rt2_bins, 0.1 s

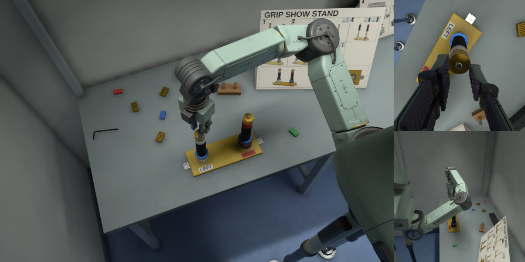R 495 371 1041, 0 1 -100, 85 53 0, 25. Base. Camera 34 483 1893, 47 -11 -88, -33 -94 -6

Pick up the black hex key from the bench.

0 130 128 139 128 128 149 221 128 128 128
